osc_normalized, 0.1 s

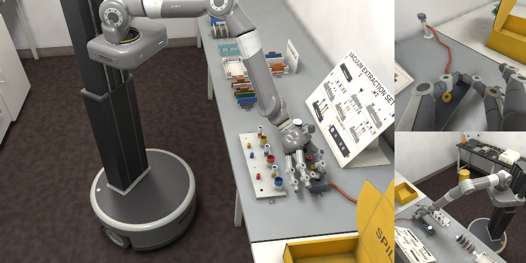R 895 -16 78, 79 -24 -56, -28 -96 2, 6, tips 0 -16 175, 30 95 176, 0 13 178, -30 95 176. Base. Camera 1005 -917 1006, -42 62 -67, 84 54 -3

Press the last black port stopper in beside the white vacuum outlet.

[0.000, -0.001, 0.015, 0.000, 0.000, 0.000, 1.00, 0.000, 0.000, 0.000, 0.000, 0.000, 0.000, 0.000, 0.000, 0.000, 0.000, 0.000, 0.000, 0.000, 0.000, 0.000]
